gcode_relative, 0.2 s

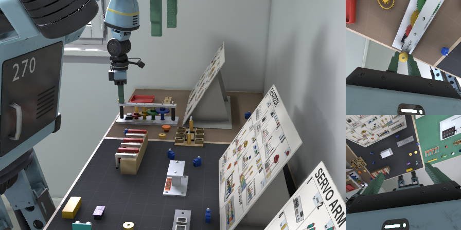R 430 -43 478, 0 0 -100, 0 -100 0, 110. L 85 579 96, 0 1 -100, 36 -93 -1, 23. Base. Camera 650 -871 600, -22 91 -35, 97 24 0

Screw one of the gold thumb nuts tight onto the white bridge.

T2 G91 G1 X0.1 Y0.1 Z0.0 A-0.5 B0.3 C-23.3 S13.1
